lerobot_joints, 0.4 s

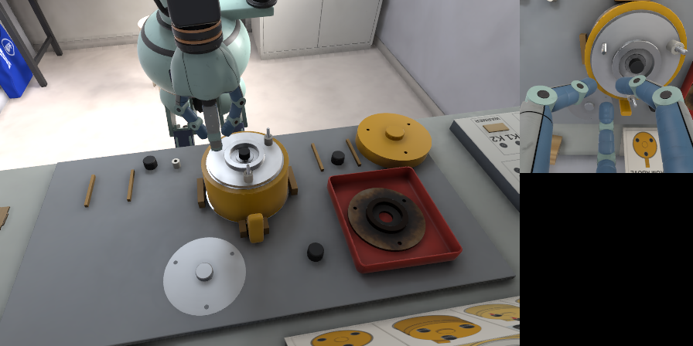R joints -4 22 102 -1 48 -55, 479 38 173, 2 0 -100, 50 87 1, 25, tips 0 -20 146, 18 10 147, -18 10 146. Torso joints 273. Base. Camera 881 52 518, -66 9 -74, 16 99 -2
{"j1.pos": -4.5, "j2.pos": 21.6, "j3.pos": 101.7, "j4.pos": -0.7, "j5.pos": 47.7, "j6.pos": -55.2, "grip.pos": 18, "thumb_x.pos": 0.0, "thumb_y.pos": -20.5, "thumb_z.pos": 146.5, "index_x.pos": 18.0, "index_y.pos": 9.7, "index_z.pos": 146.8, "middle_x.pos": -17.7, "middle_y.pos": 10.3, "middle_z.pos": 146.3, "t1.pos": 272.8, "forward.pos": 0.0, "left.pos": 0.0, "turn_left.pos": 0.0}

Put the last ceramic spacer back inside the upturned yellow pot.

{"j1.pos": 3.1, "j2.pos": 15.3, "j3.pos": 115.9, "j4.pos": 0.7, "j5.pos": 40.2, "j6.pos": -63.7, "grip.pos": 18, "thumb_x.pos": 0.0, "thumb_y.pos": -20.4, "thumb_z.pos": 146.1, "index_x.pos": 18.0, "index_y.pos": 10.8, "index_z.pos": 146.8, "middle_x.pos": -18.0, "middle_y.pos": 10.3, "middle_z.pos": 146.1, "t1.pos": 272.8, "forward.pos": -0.1, "left.pos": 0.1, "turn_left.pos": 0.0}
